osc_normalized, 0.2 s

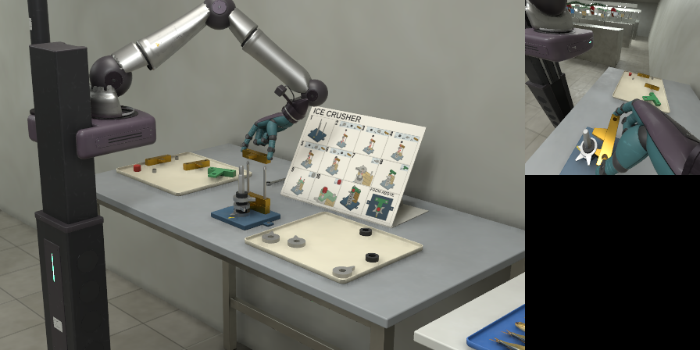R 376 -248 191, -50 0 -86, 1 100 0, 63, tips 11 -7 124, 17 99 125, 6 45 63, -10 43 56, -22 42 51. Base. Camera -1142 -1862 813, 66 69 -30, 72 -69 0

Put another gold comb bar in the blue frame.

[0.000, 0.000, 0.000, 0.000, 0.000, 0.000, 0.00, 0.007, 0.001, -0.001, 0.000, 0.000, 0.000, 0.000, 0.000, 0.000, 0.000, 0.000, 0.000, 0.000, 0.000, 0.000, 0.000, 0.000, 0.000]
